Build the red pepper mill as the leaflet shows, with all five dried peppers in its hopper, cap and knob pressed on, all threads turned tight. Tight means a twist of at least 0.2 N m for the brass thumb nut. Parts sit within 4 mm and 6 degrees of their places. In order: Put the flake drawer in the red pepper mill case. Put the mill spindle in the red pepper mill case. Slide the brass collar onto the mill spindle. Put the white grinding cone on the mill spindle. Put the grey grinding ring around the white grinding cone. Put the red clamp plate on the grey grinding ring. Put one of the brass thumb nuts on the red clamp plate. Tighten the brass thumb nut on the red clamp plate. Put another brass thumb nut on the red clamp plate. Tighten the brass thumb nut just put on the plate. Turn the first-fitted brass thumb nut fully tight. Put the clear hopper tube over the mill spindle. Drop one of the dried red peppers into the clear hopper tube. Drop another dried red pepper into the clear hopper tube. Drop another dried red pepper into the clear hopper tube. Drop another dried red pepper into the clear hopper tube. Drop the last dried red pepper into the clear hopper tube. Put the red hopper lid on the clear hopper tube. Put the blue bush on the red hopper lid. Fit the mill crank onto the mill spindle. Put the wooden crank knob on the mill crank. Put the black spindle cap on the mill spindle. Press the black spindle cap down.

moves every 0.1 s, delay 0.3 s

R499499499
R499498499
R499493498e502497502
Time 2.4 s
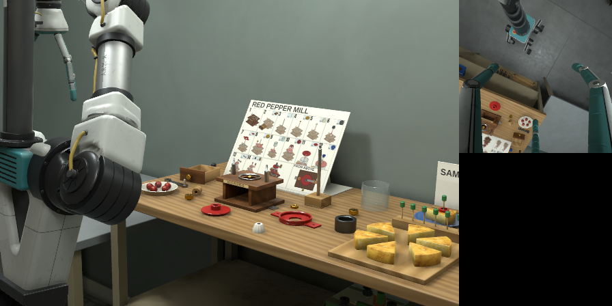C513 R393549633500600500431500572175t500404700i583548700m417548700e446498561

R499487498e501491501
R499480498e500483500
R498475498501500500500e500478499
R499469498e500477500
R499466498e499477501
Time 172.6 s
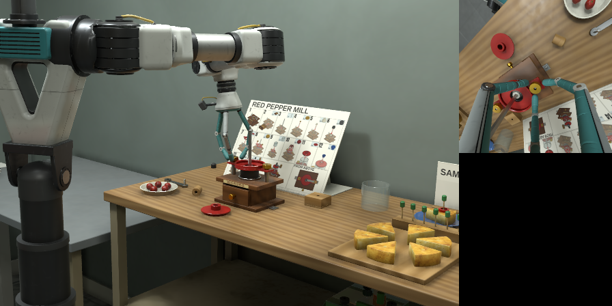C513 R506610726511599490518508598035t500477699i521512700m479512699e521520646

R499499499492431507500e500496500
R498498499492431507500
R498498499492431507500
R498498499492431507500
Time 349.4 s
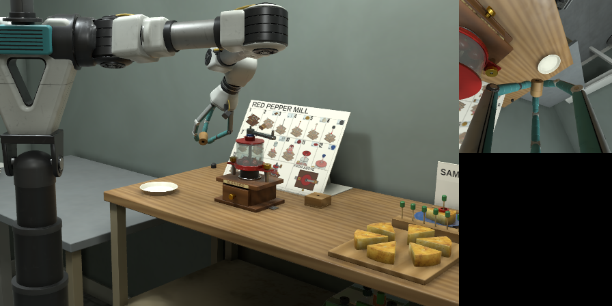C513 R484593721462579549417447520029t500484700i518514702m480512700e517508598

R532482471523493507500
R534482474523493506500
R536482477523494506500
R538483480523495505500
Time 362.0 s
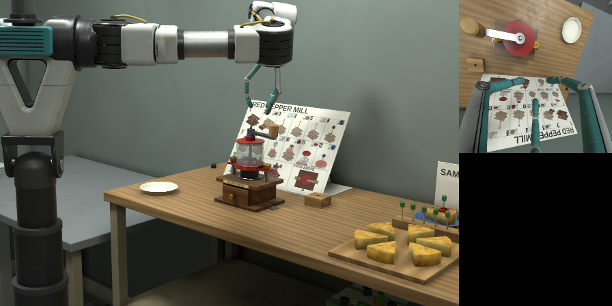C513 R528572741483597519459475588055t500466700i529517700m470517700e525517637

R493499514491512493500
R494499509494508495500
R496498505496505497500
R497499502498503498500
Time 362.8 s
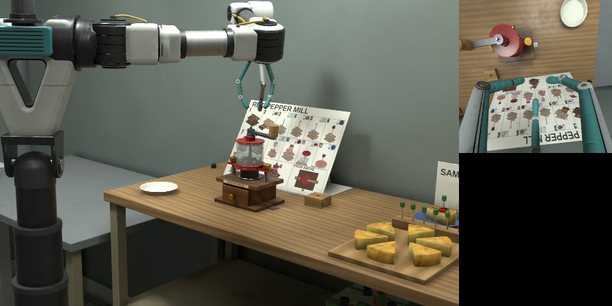C513 R525573750499600500483500599055t500466700i529517700m470517700e522517659

hold
hold
R499498497
hold
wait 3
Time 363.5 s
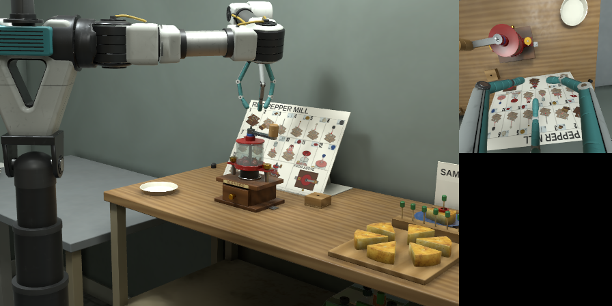C513 R525573750500600500484500599055t500466700i529517700m470517700e522517659

B500500501
B500501509
B501502525
B502504542
B502505554
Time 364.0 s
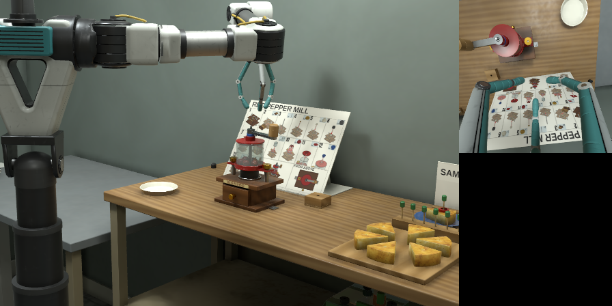C513 R524573750500600500483500599055t500466700i529517700m470517700e522517659

B502505561
B502505563
B502505559
B502504549
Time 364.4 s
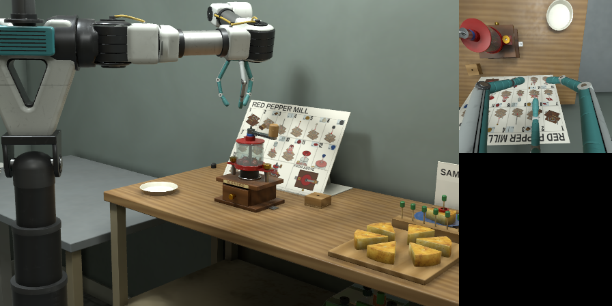C513 R505573770500600500470500595055t500466700i529517700m470517700e516517676

B502502535
B501501518
hold
hold
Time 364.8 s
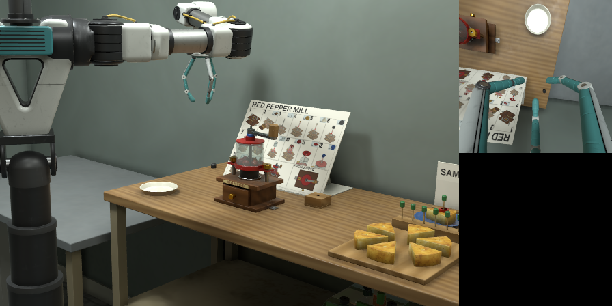C513 R477573790500600500455500589055t500466700i529517700m470517700e503517700

hold
hold
hold
hold
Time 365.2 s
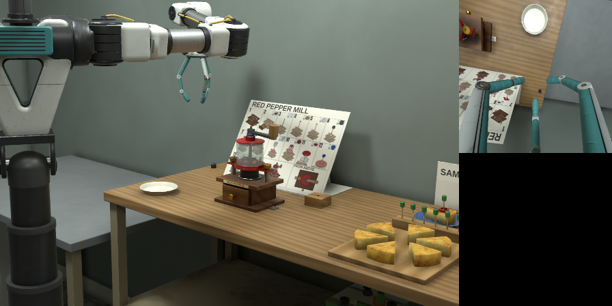C513 R475573791500600500453500588055t500466700i529517700m470517700e501517704

hold
hold
R501509504t500502500i499499500m501499500
R504520511501500500500t500505500i495497500m505497500
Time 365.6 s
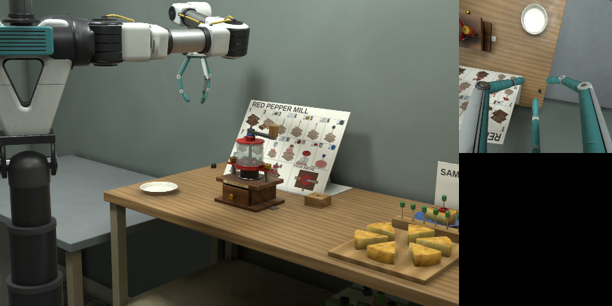C513 R475573792500600500453500588055t500466700i529517700m470517700e501517704

R508535520501500499500t500505500
R510544527502500499500t500503499i496498499m504498499
R511551531502500499500t500511497i487493496m513493496
R512554532503500499500t500501500i499500500m501500500
R513555532503500499500i503501501m498501501
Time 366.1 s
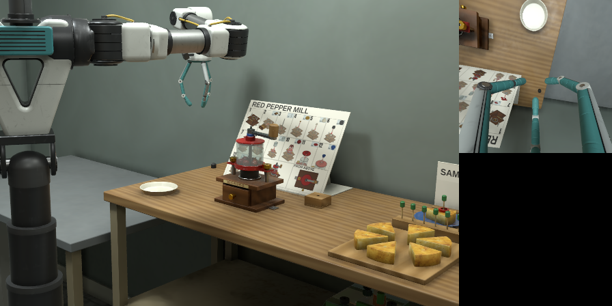C513 R476579795500600501453499588047t500470700i526515700m474515700e499518706

R513554532503500498500
R513554532503500498500e473518527
R512554532503500498500e468519530
R512553532504500499500
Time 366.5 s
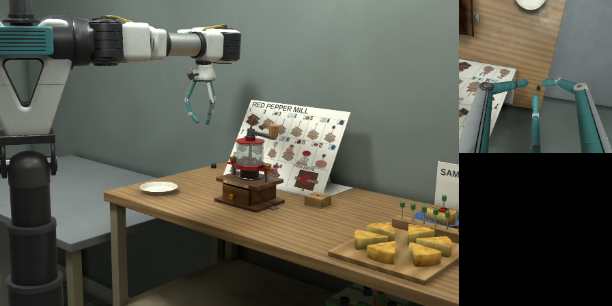C513 R480597806500600502453498588039t500473699i522513699m478513699e494523712

R512552529
R510545524503501499500
R507536517
R503524509
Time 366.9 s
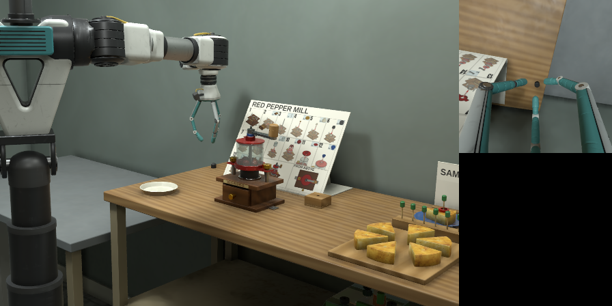C513 R484615818502600505453497588043t500472699i525514699m476514699e485529722

R501515502
R500508498501500499500
R499504497
hold
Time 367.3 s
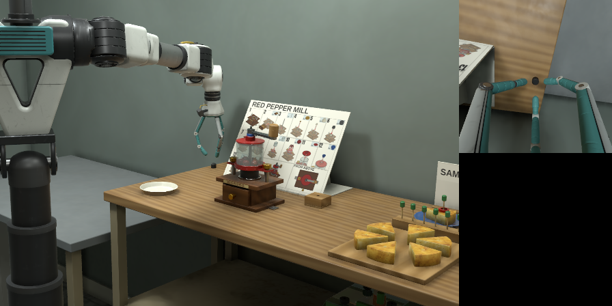C513 R488629826502600506454495588043t500472699i525514699m476514699e473536730

hold
hold
hold
hold
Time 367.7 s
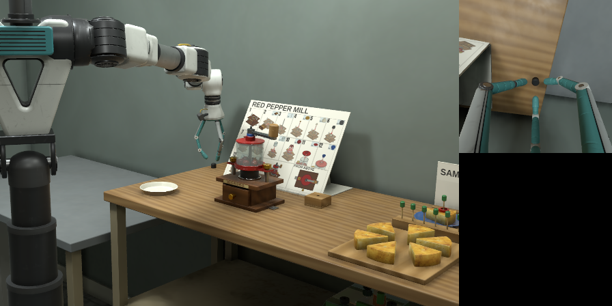C513 R488632826503600507454495588043t500472699i525514699m476514699e471537731

hold
R498497496
hold
hold
R498497496
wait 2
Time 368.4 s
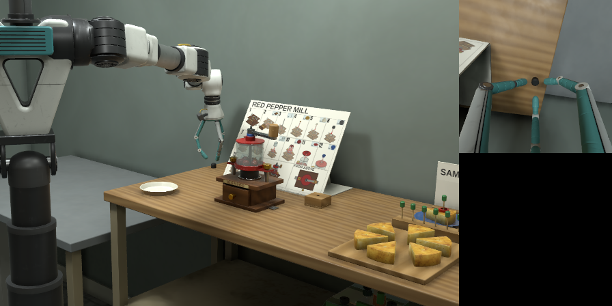C513 R488632826503600507454495588043t500472699i525514699m476514699e471537731

hold
R498506496i499500500
R498514496t500507498i492496498m508495498
R498518496t500502500i498500500m502499500
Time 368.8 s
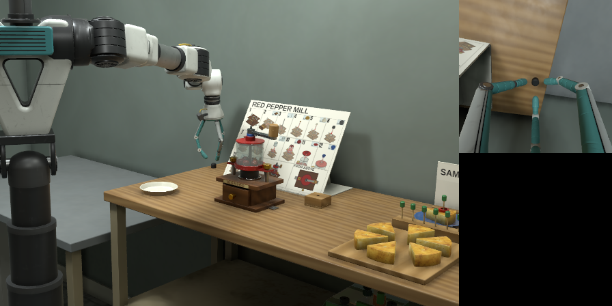C513 R488632826503600507454495588043t500472699i525514699m476514699e472537730

R499517497t500504499i495498499m505497499
R499513497t500512497i485492496m514492496
R499508497t500502500i497498500m503498500
Rt500496502i505502502m495503502
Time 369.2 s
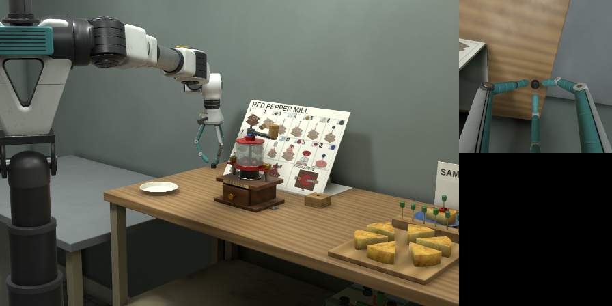C513 R488636826503600507454495588034t500476699i520512699m480511699e470539731

Rt500492503i510505503m490506503
Ri506503501
Rt500499500i501501500m498501500
hold
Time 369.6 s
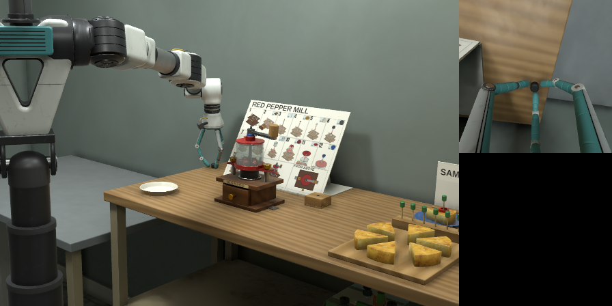C513 R488640826503600507454495588030t500477699i518511699m482510699e466542733

hold
Rt500507500i496497500m505497500
Rt500512500i491495500m510494500
Rt500512500i490494500m510494500
Rt500506500i491495500m504498500
Rt500501500i499500500
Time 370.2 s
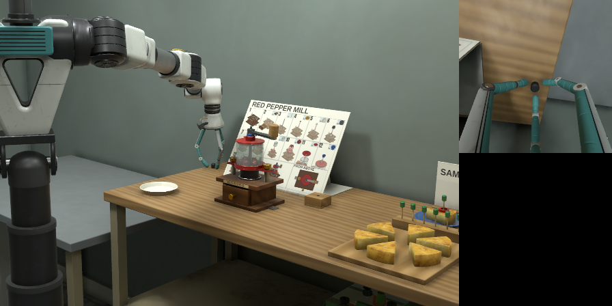C513 R488640826503600507454495588035t500477700i520512699m479512699e466542733

Rt500505498i495497498m506497498
Rt500510496i490494495m513493495
Rt500507497i491494496m510494496
R498491494t500507498i490493496m510494497
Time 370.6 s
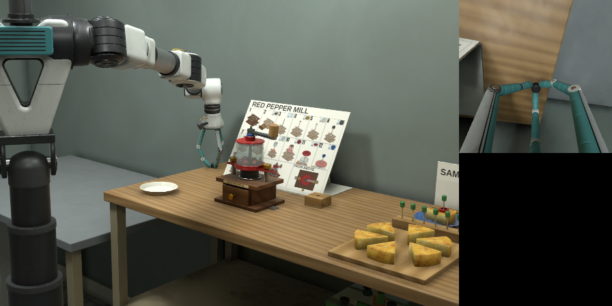C513 R488640826503600507454495588017t500486700i513508700m486508700e466542733

R499480491t500507498i488493496m510494497
R503471481e538481480
R507467468501501500500m510495496
R510467455m511495496
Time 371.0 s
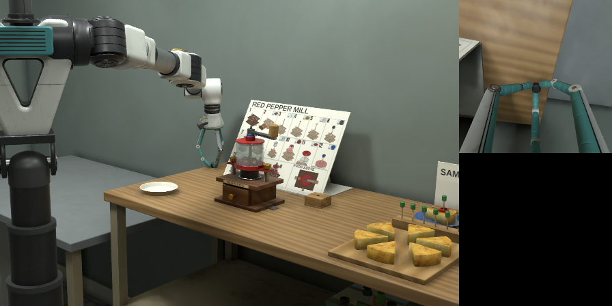C513 R488640826503600507453495588014t500488699i513508699m488507699e466542732

R512467445500502501500t500509497i487492495m512494495
R513466442500502501500t500511496i486491494m514493494
R513465440499503501500i484490493m515492494
R513465440499503501500t500511496i484491493
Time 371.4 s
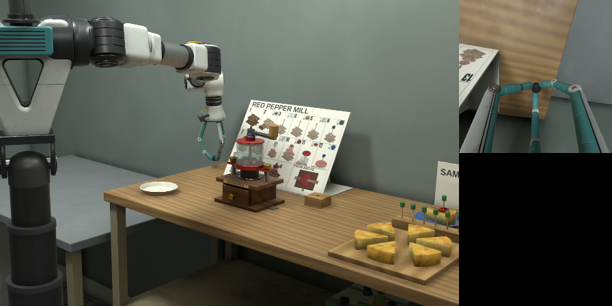C513 R490630818504600508454495589014t500488699i513508699m488506699e484534722

R514465440
R514465440499502500500
R514465440499503500500
R514465441
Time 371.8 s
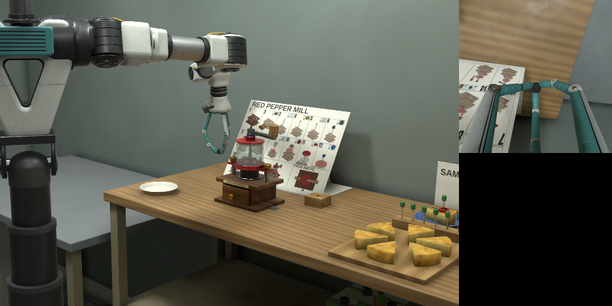C513 R495620799503600508457494590013t500488699i513507699m489506699e501526703

R514465441499503501500
R514465441e515482445
R515465441500503500500e512484443
R515465441500503500500e509487442
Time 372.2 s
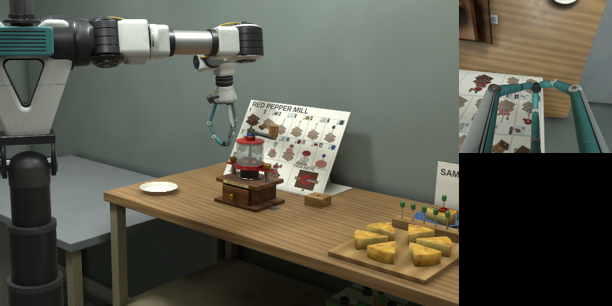C513 R500608780504600508460495591013t500488699i513507699m489506699e511518684

R514466441499503500500
R514466441
R514466441499502500500
R514465441499503500500e496489442
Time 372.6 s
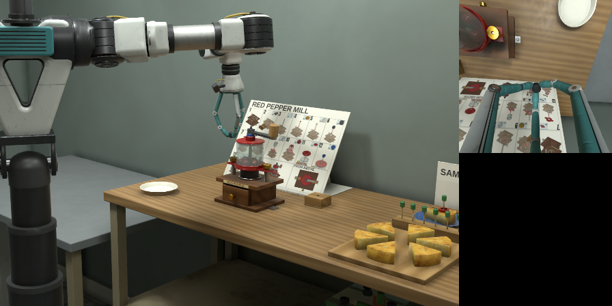C513 R505597761504600508462494592013t500488699i513507699m489506699e515512664

R514465441e494493442
R514465441499503501500
R514467442499503501500
R513472446
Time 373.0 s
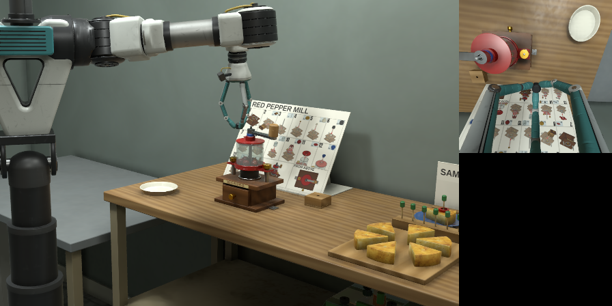C513 R511586741504600507465495594013t500488699i513507699m489506699e516507644

R511486455500502500500
R507500468e490501472
R504508482e495504486
R501510493e499505496
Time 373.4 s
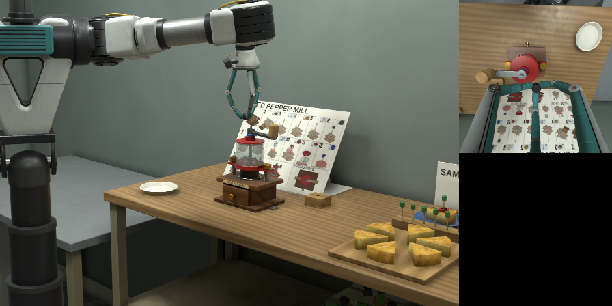C513 R516575722504600507468495595013t500488699i513507699m489506699e512505624

R500507499499500500500
R499504500t500510497m515493494
R499501500
hold
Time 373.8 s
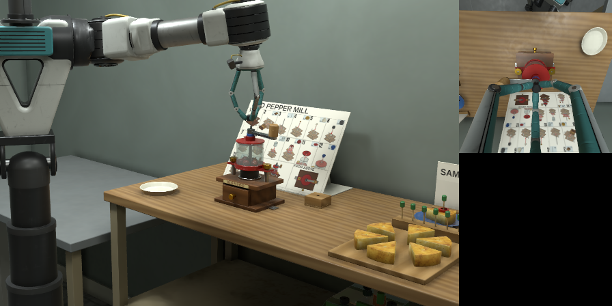C513 R518576714504600507469494595013t500488699i513507699m489506699e509505616

hold
hold
hold
R498499501
R498500502
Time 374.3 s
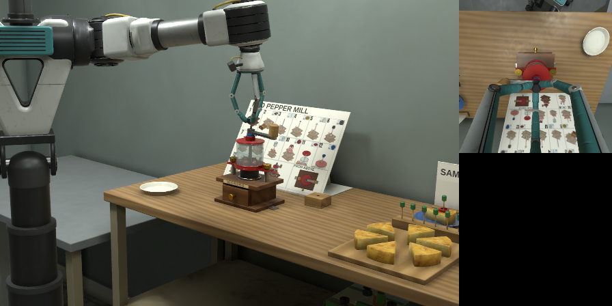C513 R518578714504600507469495595013t500488699i513507699m489507699e509505616

R498500503
R498500503
hold
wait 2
R499500501499500500500
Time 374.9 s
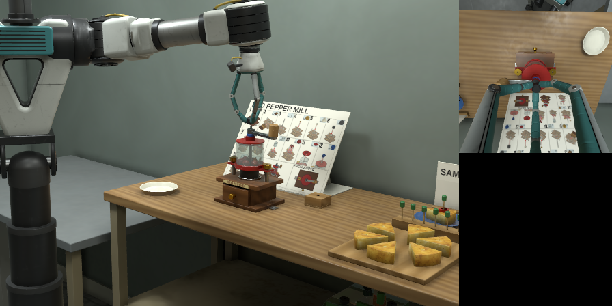C513 R518578714504600507469495595013t500488699i513507699m489507699e509505617

R500501503497500501500
R500502503
R500504502
R499506501
R499507500
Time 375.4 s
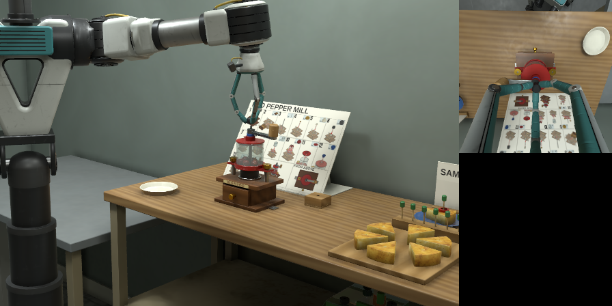C513 R518578715504600505469496595013t500488699i513507699m489507699e510505618

hold
hold
hold
R498498500
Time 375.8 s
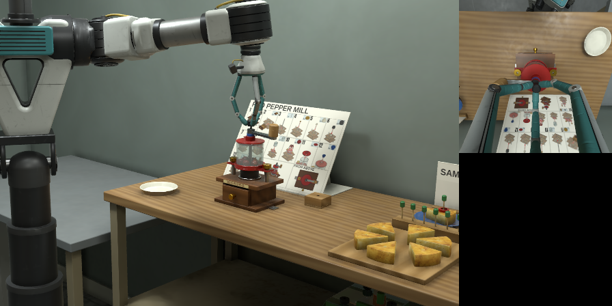C513 R518580715503600504469497595013t500488699i513507699m489507699e510505620

R498494500
R498492500
R498492501
R499493500
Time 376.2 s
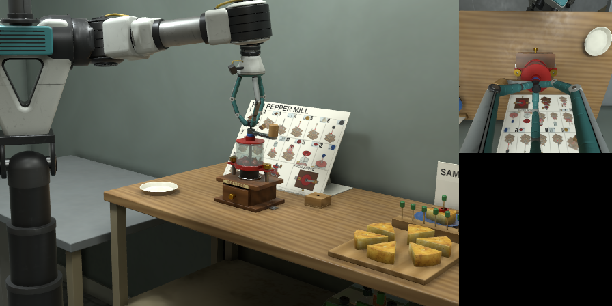C513 R518581715503600504469497595013t500488699i513507699m489506699e510505620

hold
hold
Rt501510497i483491493m514494495
hold
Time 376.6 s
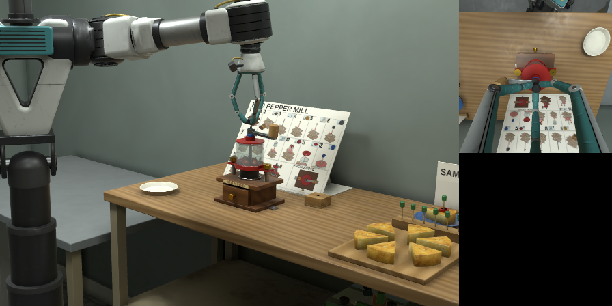C513 R518579715503600504469497595013t500488699i513507699m489506699e510504620

hold
R498501500
R499504500
R499507500
R499508500
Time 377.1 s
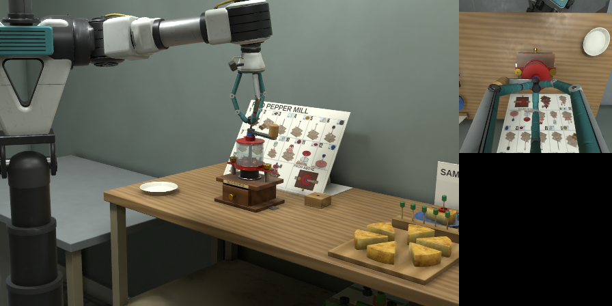C513 R519578715503600504469497595013t500488699i513507699m489507699e510504620

hold
R498502500
R498500500
hold
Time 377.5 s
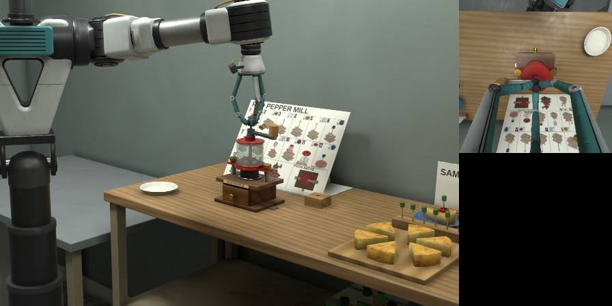C513 R519580715503600504469497595013t500488699i513507699m489507699e510504620

hold
R498501500
R498504500e502506503
Re502507503
R498502500
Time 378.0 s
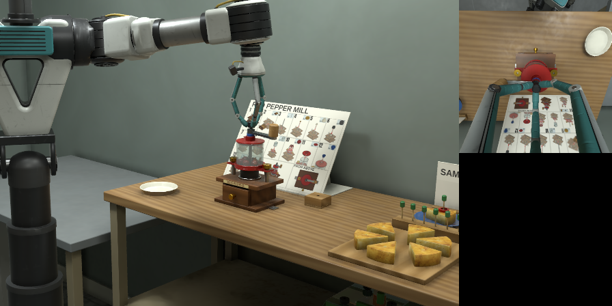C513 R519581715503600504469497595013t500488699i513507699m489507699e510504620

hold
hold
Rt500505499i491496497m507496498
Rt500499500i500500501m501500500
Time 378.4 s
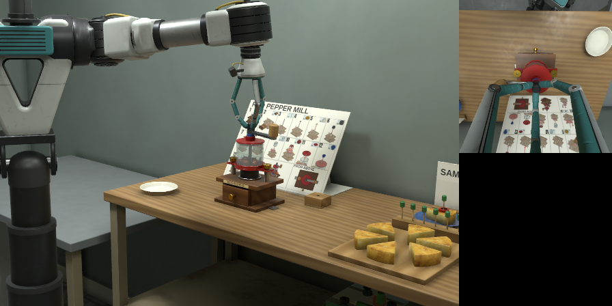C513 R518582715503600504469497595013t500488699i513507699m489507699e510506619

Ri501500500m499501500
Rt500498500i501501500m499501500
Rt500498500i502501500m499501500
Rt500497500i502501500m498501500
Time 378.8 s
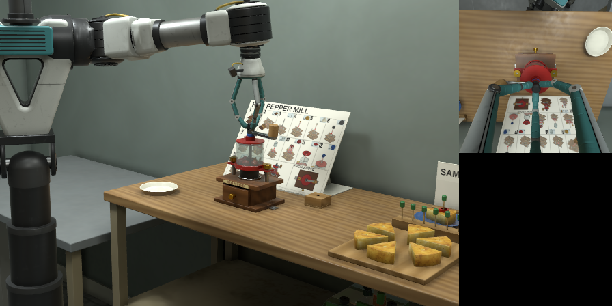C513 R518582715503600504469497595016t500486699i514508700m488507699e510506619

Rt500491500i507504500m493504500
Rt500486500i512507500m488507500
Rt500483500i515509500m485509500
Rt500482500i516509500m484509500
Rt500483500i515509500m484509500
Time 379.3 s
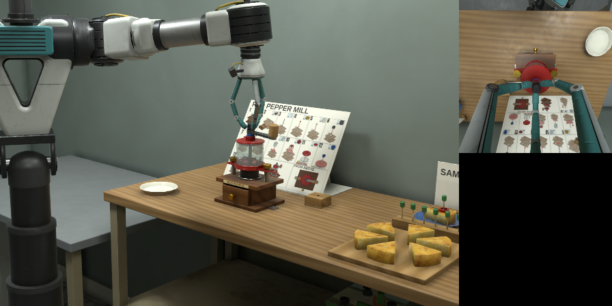C513 R518583715503600504469497595024t500482699i517510699m485509699e510506619

Rt500483500i515509500m484509500
Rt500483500i515509500m484509500
Rt500483500i516509500m484509500
Rt500483500i516509500m484509500
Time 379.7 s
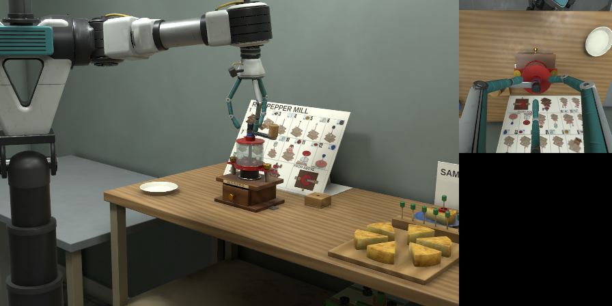C513 R518583715503600504469497595069t500459699i536521700m466520699e510506619

Rt500484500i515508500m485508500
Ri508505500
hold
Rm499501500
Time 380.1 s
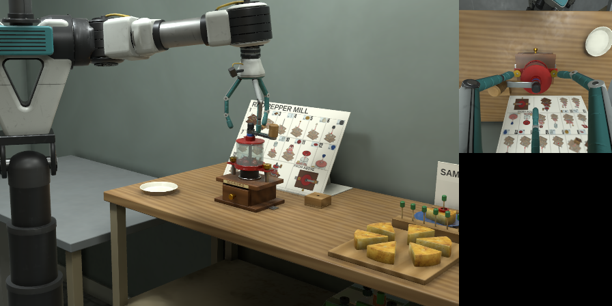C513 R518583715503600504469497595114t500437699i556532700m445532700e510506619

hold
R498506501499500501500
R498518502497500502500
R498535503496500503500
R498551502
